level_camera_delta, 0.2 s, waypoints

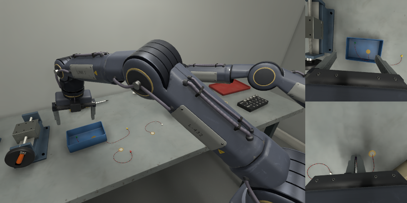R 105 505 704, -5 100 4, 94 3 33, 5. L -301 393 519, -22 97 13, 89 15 43, 110. Camera 521, -1 53 85, 100 2 0

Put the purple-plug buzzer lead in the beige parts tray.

R502476504503500504495 L500500500
